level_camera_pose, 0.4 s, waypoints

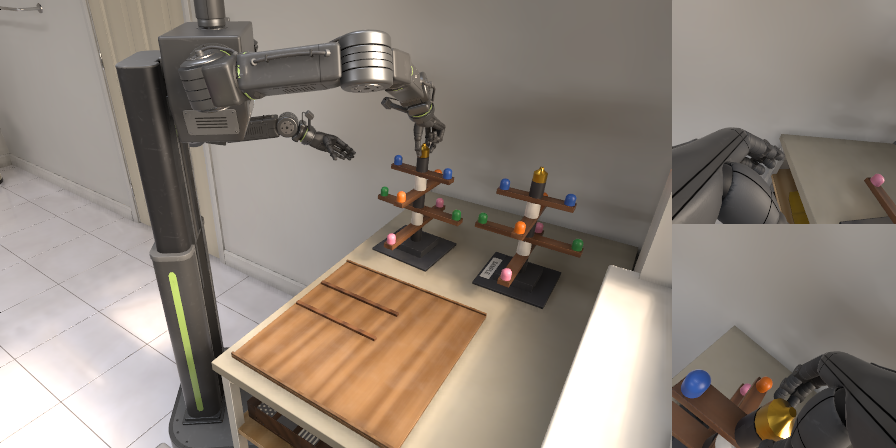R 229 439 1180, -1 100 -2, 65 2 76, 34, tips 12 16 104, 20 64 106, 4 62 105, -8 34 50, -18 34 45. L 22 542 1416, 65 51 -57, -58 -16 -80, 81, tips 13 10 103, 18 -89 104, 3 -90 105, -11 -90 102, -24 -88 86. Base. Camera 742, 0 49 87, 100 1 0
R557610545499600498565502576034t500500500i500500500m500500500r500500500l500500500 L506636604565551443442484420081t500500500i500500500m500500500r500500500l500500500 B500500500

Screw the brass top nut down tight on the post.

R558610545500600499488501599034t501500500i500499500m501501500r500500503l501499503 L506636604565551443442485420081
